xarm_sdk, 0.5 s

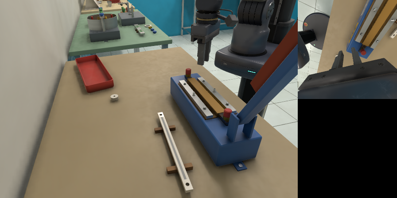R 421 16 130, 0 0 -100, 98 19 -1, 28. Base. Camera 983 391 399, -54 -65 -54, -74 67 -5
arm.set_servo_cartesian([421.3, 16.4, 129.5, -179.7, 0.2, 101.2])
arm.set_gripper_position(216)
base.move(0.0, 0.0, 0.0)

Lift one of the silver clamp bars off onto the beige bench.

arm.set_servo_cartesian([489.6, 105.8, 126.8, -179.8, -0.1, 68.6])
base.move(-0.1, 0.1, 0.0)
